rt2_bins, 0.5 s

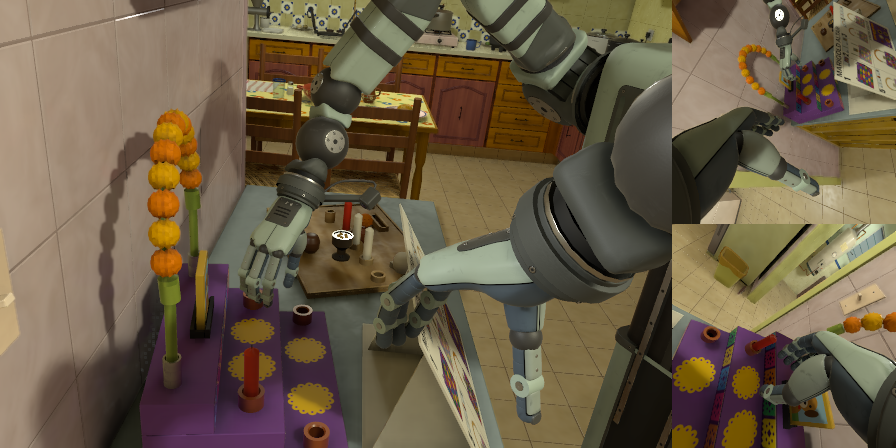R 538 -172 215, 6 -2 -100, 79 62 4, 43, tips 13 12 104, 18 67 106, 3 67 105, -10 67 102. L 546 205 377, 0 -1 -100, -28 96 -1, 81, tips 13 10 103, 18 -89 104, 3 -89 105, -11 -90 102. Base. Camera 770 446 614, -41 -81 -41, -91 41 8

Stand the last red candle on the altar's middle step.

0 73 49 123 129 130 90 119 128 128 128 128 128 128 128 128 128 128 128 128 128 128 128 128 128 128 0 128 128 128 128 128 128 128 128 128 128 128 128 128 128 128
